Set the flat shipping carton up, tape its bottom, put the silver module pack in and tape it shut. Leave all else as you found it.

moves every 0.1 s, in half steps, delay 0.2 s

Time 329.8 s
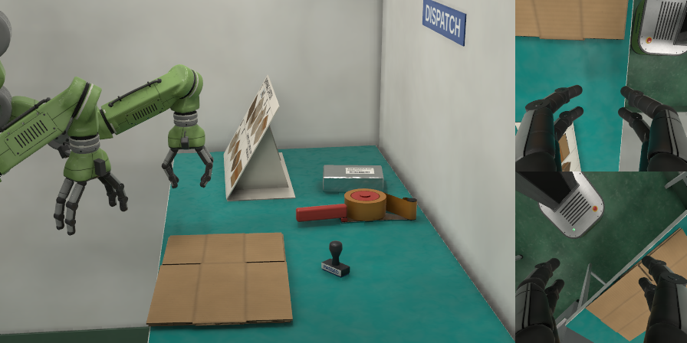C519 R413652619498600509570495571111t518436647i518563647m482563647r482437647e349616585 L454664708500600500400500499055t518536647i518465647m482465647r482535647e382620690

R586530420498532500500t500505500i500489500m500489500r500511500 L529516481
R580530424496530498500t500506500i500488500m500488500r500512500 L526516483
R572528432496528498500t500507500i500489500m500489500r500511500 L522514483
R568526436498526498500t500508500i500488500m500488500r500512500 L522512485
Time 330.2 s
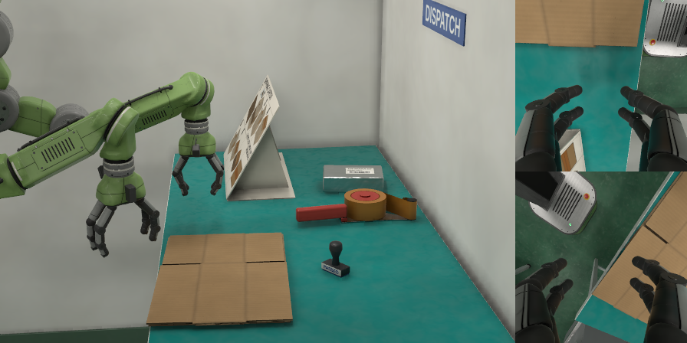C519 R432659602498600508585498553090t518444647i518550647m482550647r482450647e362618585 L461668705500600500400500499055t518536647i518465647m482465647r482535647e387620689

R576528430498528498500t500509500i500488500m500488500r500512500 L524514485
R584532422498530498500t500509500i500488500m500488500r500512500 L527516481
R590534417498532498500t500509500i500488500m500488500r500512500 L529518479
R592534417496534498500t500510500i500495500m500495500r500505500 L529518479
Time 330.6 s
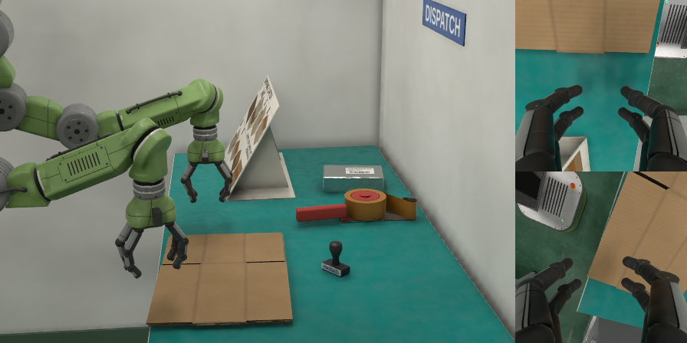C519 R449666587498600507594499534065t518455647i518536647m482536647r482464647e376619582 L466671701500600500400500499055t518536647i518465647m482465647r482535647e392620689

R590532419496534498500t500512500i500494500m500494500r500506500 L529516481
R582528426498530498500t500512500 L526516483
R562520442498522496500t500503499i500492498m500492498r500508498 L518512488
R541514461498516496500t500511497i500480494m500480494r500520494 L512506492
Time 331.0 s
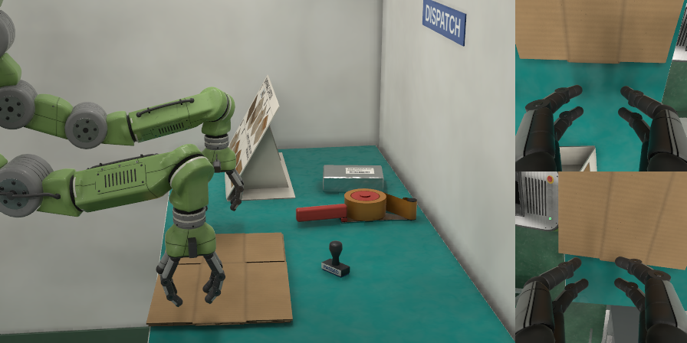C519 R469674570498600506599501511043t518468647i518527647m482527647r482473647e395614575 L473676697500600500400500499055t518535647i518465647m482465647r482535647e397618687

R519506481498508496500t500501500i500499500m500499500r500501500 L504500496
Rt500509498i500493498m500493498r500506498 L498500498500500500500
Rt500499502i500511503m500511503r500489503
Rt500499501i500508502m500508502r500492502
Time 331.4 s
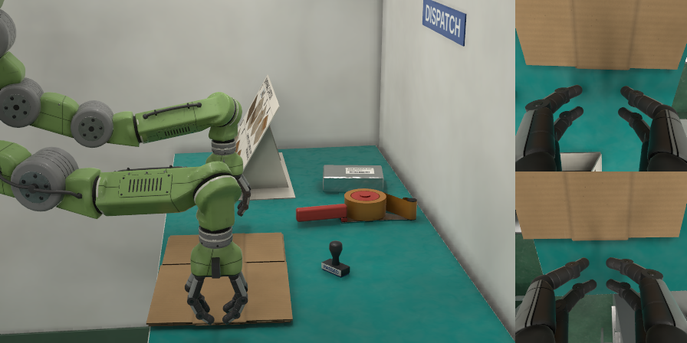C519 R477677562499600506600501501025t518476646i518516645m482516645r482484645e401612572 L476677695500600500400500499055t518536647i518465647m482465647r482535647e399618687

hold
hold
hold
R496498502
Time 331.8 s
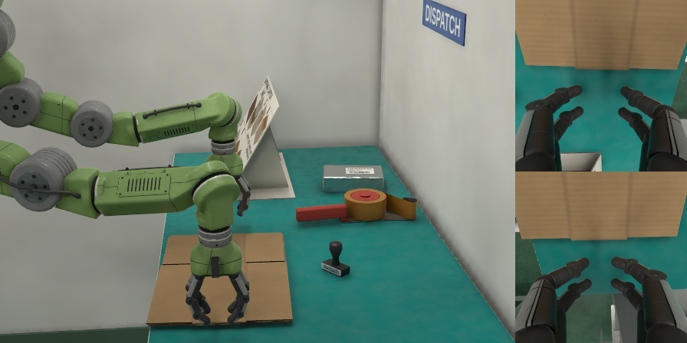C519 R477677563500600505600500501033t518476646i518524647m482524647r482476647e400612573 L476677695500600500400500499055t518536647i518465647m482465647r482535647e399618687

hold
hold
hold
R496504504e502490502 L494502502e500492500
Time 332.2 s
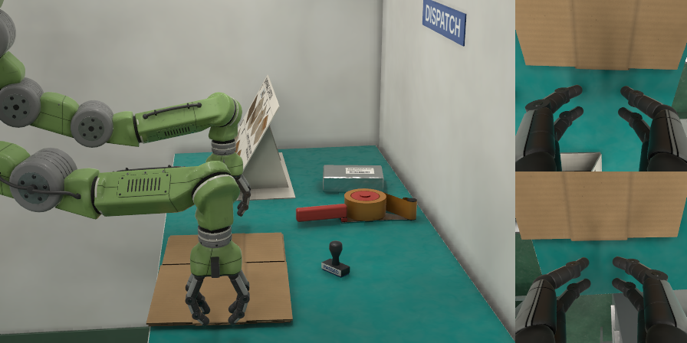C519 R477677563500600505600500501033t518475647i518525647m482525647r482475647e400612573 L476677695500600500400500499055t518536647i518465647m482465647r482535647e399618687

R492510508e498494504 L490510504
R490522510e498508504 L490524502e498498502
R492536508e500508502 L492536496e498514498
R498538508 L498538492
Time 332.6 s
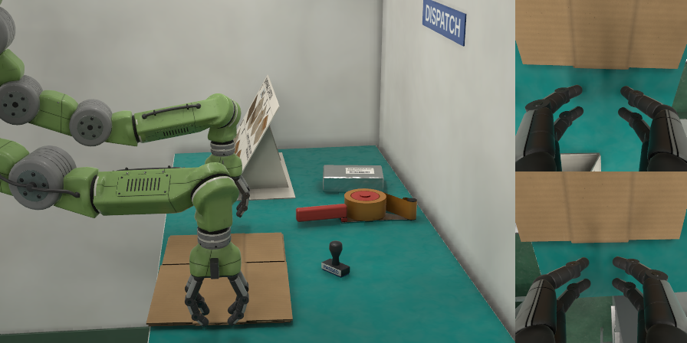C519 R475680564500600505600500501033t518475647i518525647m482525647r482475647e399612573 L475681696500600500400500499055t518536647i518465647m482465647r482535647e398617687

R498536510e506514504 L500536490e504506498
R498524512 L498524488
R496512512 L498512484
R496502512 L497504482
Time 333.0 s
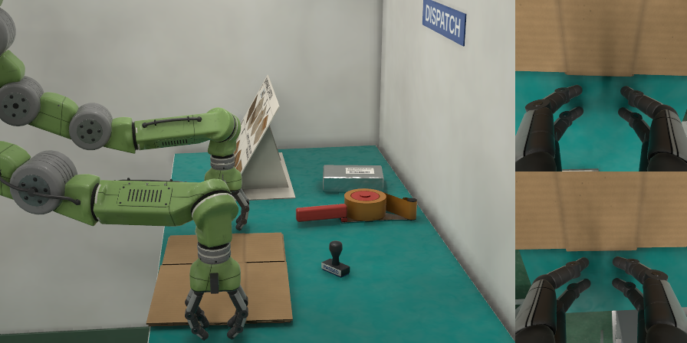C519 R476687566500600505600500501033t518475647i518525647m482525647r482475647e399615574 L475688694499600500400499499055t518536647i518465647m482465647r482535647e398619686

R496500510 L495502480
R498500508 L495502482
L498500486
R498498506 L498492488496500500500
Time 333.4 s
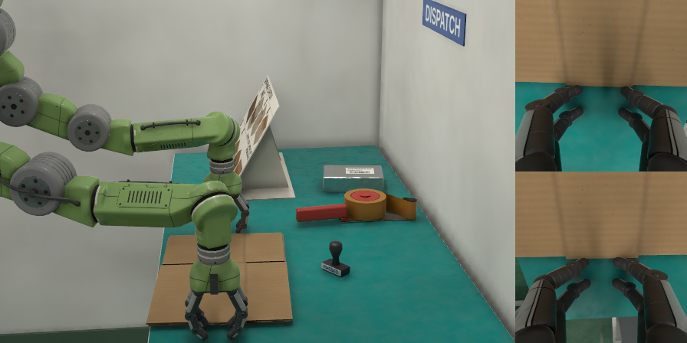C519 R475688568500600505600500501033t518475646i518525647m482525647r482475647e399615575 L475688690500600501400500499055t518535647i518465646m482464646r482535646e398620685

R498498508 L498482490494500500500
R498498512 L498470496490500500500
R498496516t501499500 L498456500488502498500
R497496524i500501500 L498450506486502498500
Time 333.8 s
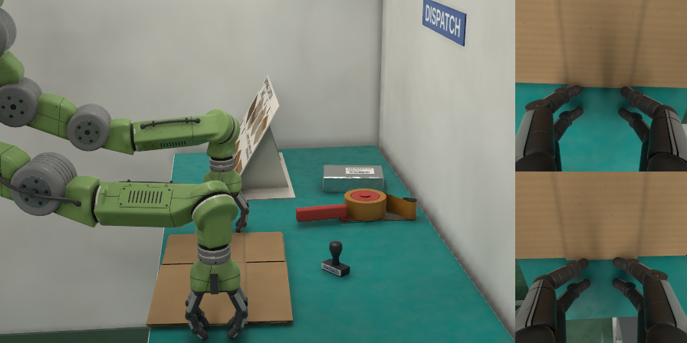C519 R476688568500600505600500501033t518475647i518525647m482525647r482475647e399615575 L475685690500600497400500499055t518535647i518464647m482464646r482535647e397619686

R497494532t501500500 L498448510484500500500
R499494540 L498446514482500501500t501501499
R499494546i500502500e504494510 L499442518480502501500e513480526
R500496554e503498520 L499440518480502501500
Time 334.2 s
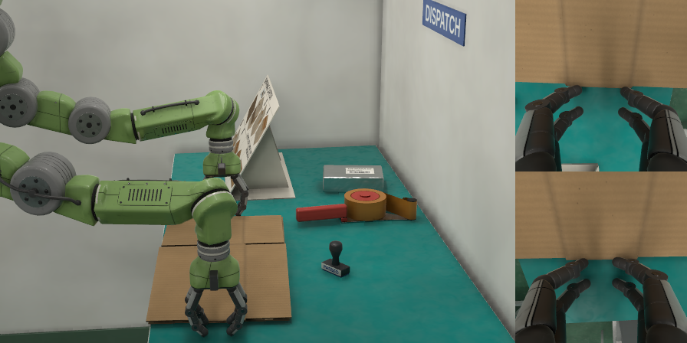C519 R475687573500600505600500501034t518475647i518524646m482525647r482475647e399615577 L475674693500599488400500499055t518535647i518464647m482464646r482535647e398614689

R500494560e503500524 L499436518482500501500t502501500
R500494566t502501500e505500526 L498432516482500501500i500501501
R500494572504500500500 L496430512482502501500t502500501
R498496578506500500500i500501501 L496428508482502501500
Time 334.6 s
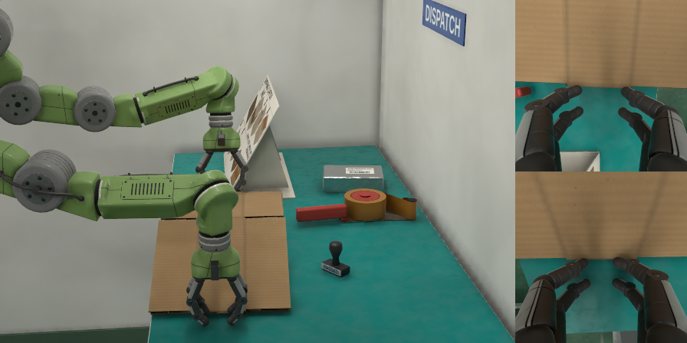C519 R475687583500600504600500501034t518475647i518525646m482525647r482475647e398615582 L475660698501597475400501499056t518536646i518465646m482464646r482535647e400608695

R500494582510500500500 L498428502484500502500
R500494586516500500500 L498432494486500502500e516460512
R501494588524500499500e506496514 L498436488488500502500t500499501e510462508
R499494588530500499500 L497446480490500502500
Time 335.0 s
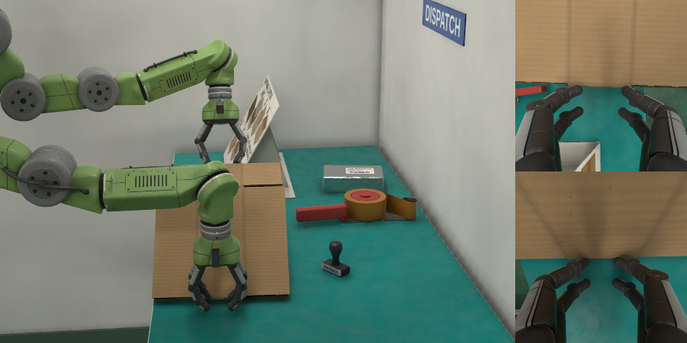C519 R475686597499600509600500500034t518476647i518526647m482525647r482475647e399615586 L475643700501594465400501499055t519536646i518465646m482464647r482535647e402597699

R500492582534500499500t502499500 L497454472492500502500i500499501
R500494566536500499500 L497466462494500502500
R499494546534500499500 L497478452496500500500t500499500
R499496524530500499500 L498488442496500500500
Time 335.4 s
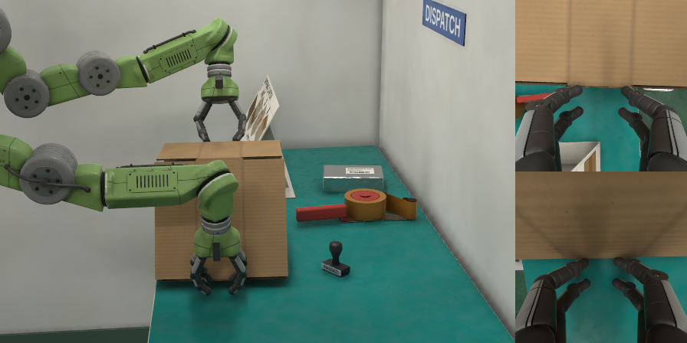C519 R475685612500595530600500500034t519475647i518526647m482525647r482475647e399615587 L475630696501591459400500499055t519536647i518465647m482464646r482535647e402589699

R500498508528500499500i500499500 L498496434498500502500
R500498498526500499500 L498498432500500502500
R500498496524500501500 L496500434
R500498494518500502500 L497502446
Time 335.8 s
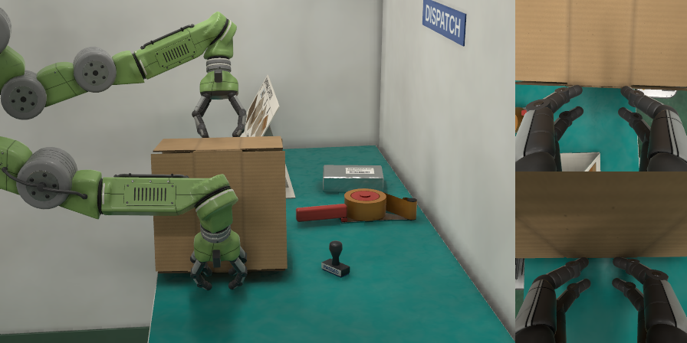C519 R475685614500587549600499501034t519475647i518525647m482525647r482475647e399616583 L475626683501590457400501499055t519536647i518465647m482464646r482535647e401587694

R500496494512500500500t500500499 L497504460500500502500
R498496496506500500500t499500500 L497506480
Rt499500500 L496506492t499499500
hold
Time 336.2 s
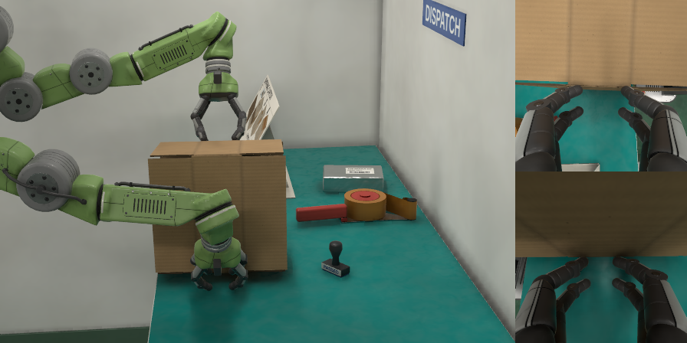C519 R475684613500582557600500501034t519475646i518525647m482525647r482475647e400615581 L475625675501590456400500500055t519536647i518465647m482464646r482535647e401587690

Ri500501500
R498496502502500498500t500498500i500504500m500503500r500497500 L496506502500500500500
R496484500504500494500t500492500i500511500m500509500r500491500 L494504500498500494500t500499500i500498500
R492468496506500486500t500498500i500506500m500503500r500497500 L490502498496502488500t500502500i500495500m500497500r500503500
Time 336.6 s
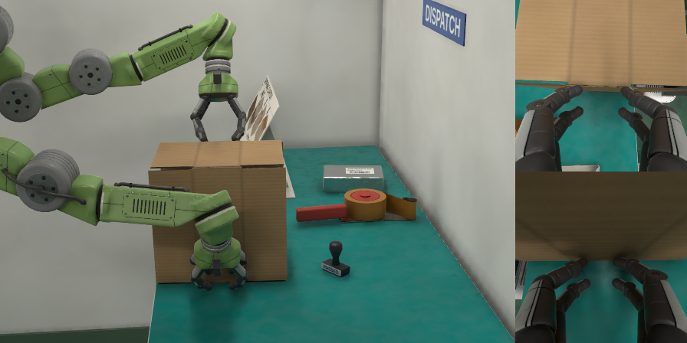C519 R475684613500582557600500501035t519474647i518525647m482525647r482475647e399616580 L475625674501590456400501499055t518536647i518465647m482464646r482535647e400587690

R486452494509500476500t500495500i500510500m500506500r500494500 L486502498491502478500t500509501i500491500m500492500r500508500e468550503
R480442491513498468500t500491500i500510500m500509500r500491500 L484506498487504468500t499517501i500487500m500487500r500513500
R482442493515496462500t500485500i500513500m500514500r500486500 L482522499485506458500t499525500i500484500m500483500r500517500
R486450494515496456500t500483500i500515500m500517500r500483500 L484530498481506453500t500523498i500483499m500482500r500518500
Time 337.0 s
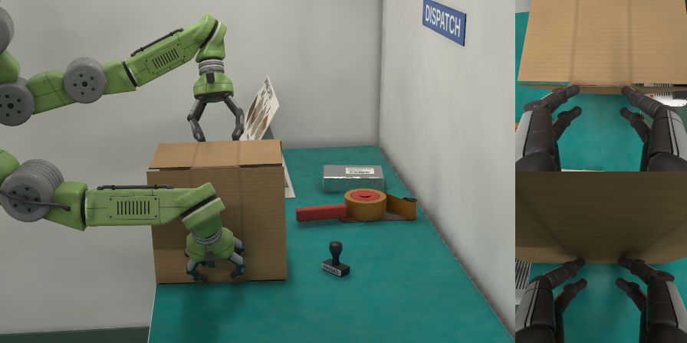C519 R473675613513577562599483500054t519466647i518536647m482533647r482467647e388622579 L473625674513585450401515501071t518543647i518456647m482457647r482542647e393596691

R488460496517494450500t500480500i500516500m500518500r500482500 L486544500479508451500t500524497i500483500m500482500r500518500
R490466498517492448500t500479499i500517500m500519500r500481500 L490552500479510447500t500524495i500482500m500482500r500518500
R492472500515490448500t500482499i500518499m500518499r500482499 L492556500478512445500t500516497i500486500m500486500r500515500
R494476500514490446500t500483499i500518499m500518499r500482499 L494560500480514447500t501503500i500491499
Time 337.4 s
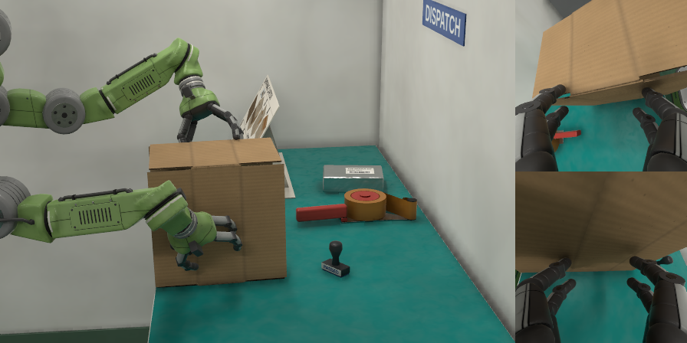C519 R471664612537558572584445501103t519439646i518558647m482558647r482442647e373629578 L471635673541564435416555502126t518579643i518430647m482431647r482569647e378615691

R496480500514488446500t500491500i500513499m500513499r500487499 L494562500483516448500t501494504i500497500
R498484500513488448500t500496501i500507500m500508500 L496564500485516448500t500493504
R498490502511488448500 L498564500487518448500t500495502i500510505
R498496504508486446500t500499500 L496564498489520448500i500518509
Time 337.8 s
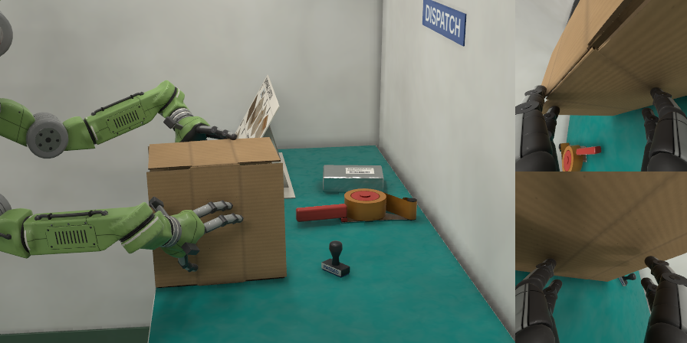C519 R471659613548537580560420501126t519426646i518574646m482574646r482427646e365634578 L472644673552539424441580501126t519577646i518410639m482425646r482575647e368628691

R500500506509486448500 L494566494491522450500i500528514
R502502506507486452500 L496566492493522454500i500538520m500506502
R502502506505488464500 L500544494495516464500i500530514
R500498508503492476500t500501500 L502520496497510474500i500514505m500501500
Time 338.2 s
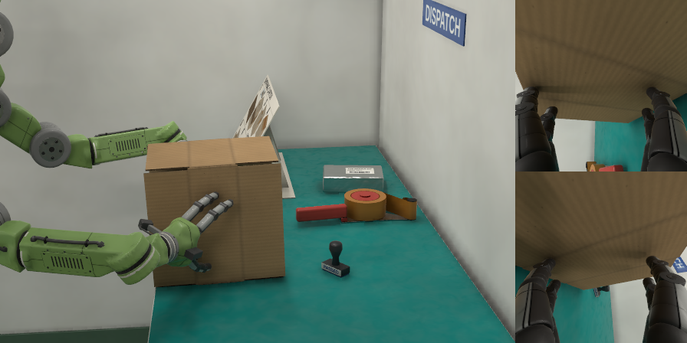C519 R471658614549513586525403500126t519425646i518574647m482574647r482426646e366637577 L471655672549513414474597500126t518574646i518424646m482426647r482574647e372633694

R496488510502496486500 L498508494i500507502m500499500
R494472512 L496502492i500505501
R494452514t500503502 Li500504501
R497440518t500503502 L496500492i500503501
